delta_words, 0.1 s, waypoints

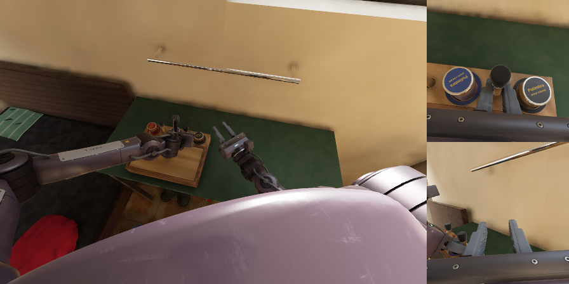R 25 539 387, -55 -9 83, 83 0 55, 34. L -123 638 421, 13 70 70, 98 0 -19, 13. Base. Camera 723, 0 86 51, 100 0 0

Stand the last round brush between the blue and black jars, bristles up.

R right 1 away 1 tipaway 0 L right 0 tipnear 1 open 20 B500500500
